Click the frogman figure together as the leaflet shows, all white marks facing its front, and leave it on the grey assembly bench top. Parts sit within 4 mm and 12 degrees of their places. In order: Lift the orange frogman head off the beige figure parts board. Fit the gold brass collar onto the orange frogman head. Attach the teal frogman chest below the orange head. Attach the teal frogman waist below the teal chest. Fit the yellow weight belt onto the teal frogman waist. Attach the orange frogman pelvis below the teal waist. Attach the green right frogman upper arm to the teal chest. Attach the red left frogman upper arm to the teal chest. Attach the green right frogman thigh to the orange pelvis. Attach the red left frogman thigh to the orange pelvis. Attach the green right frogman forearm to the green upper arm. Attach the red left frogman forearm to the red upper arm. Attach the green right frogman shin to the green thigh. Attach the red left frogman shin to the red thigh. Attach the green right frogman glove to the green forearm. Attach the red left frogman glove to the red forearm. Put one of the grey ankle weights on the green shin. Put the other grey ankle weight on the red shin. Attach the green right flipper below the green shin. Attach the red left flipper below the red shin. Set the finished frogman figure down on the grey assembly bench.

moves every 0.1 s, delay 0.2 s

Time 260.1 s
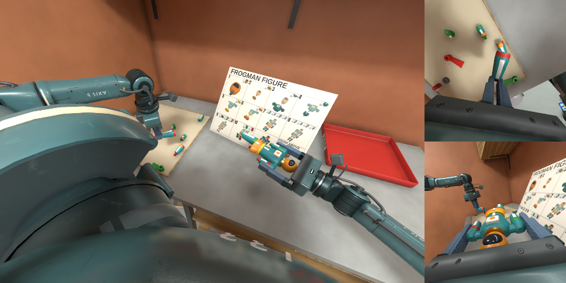C544 R543591337423494564564500577101e604574231 L451604368501600508536507407006e398539315 E547544

L563482488498533502500
L563483488498533502500
L562483488498532502500
L559485489498530501500
L555489489499526501500e550494527
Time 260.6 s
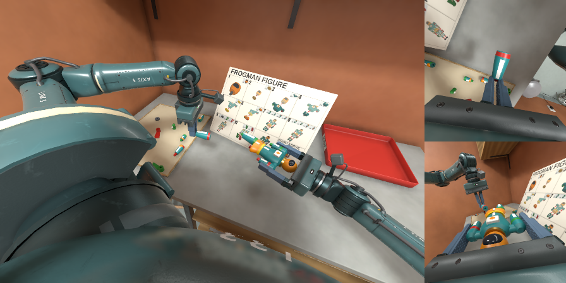C544 R543591337423494564564500577101e604574231 L485594362499600504475504403006e416539338 E547544

L543498488499517500500e541495519
L530505489500508500500e527497511
L518507492500503500500
L509504496500501500500
L503502498
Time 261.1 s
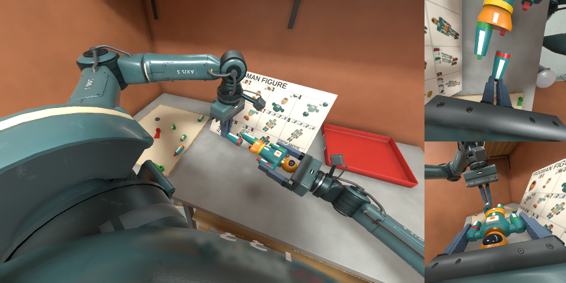C544 R543592337423493564564500577101e604575231 L512590356498600502436500423006e439537351 E547544

hold
hold
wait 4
L502500500500498499500
L504500500500497499500
L505500500
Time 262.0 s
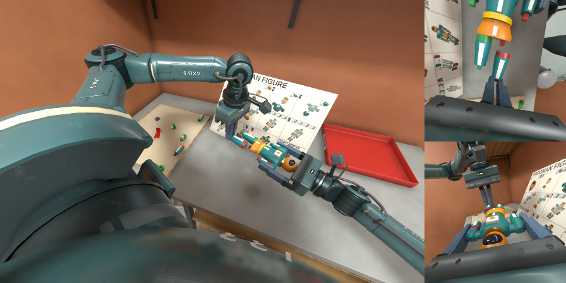C544 R543591337423494564564500577101e604574231 L516591354498600502435501424006e442536352 E547544

L505500499
L504500498
L504500497
L505500497
L505501496
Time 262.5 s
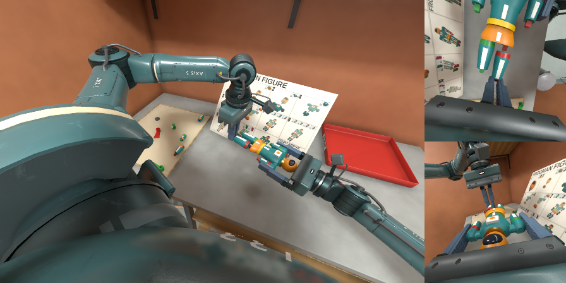C544 R543591337423494564564500577101e604574231 L518591354499600502437501422006e444536352 E547544

hold
hold
hold
R498499502500501500500 L503500497
R495499505 L506500495499500499500
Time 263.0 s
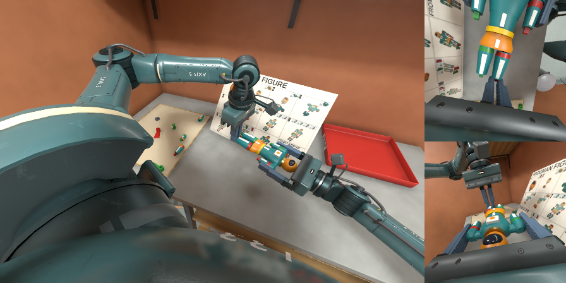C544 R543591337423494564564500577101e604574231 L520592353499600502437501423006e446536353 E547544

R492498507500501501500 L508500493498500498500
R488497509500502501500 L510500491497501497500
R485497510 L511500489497502496500
R485496511 L512500488
R485496510
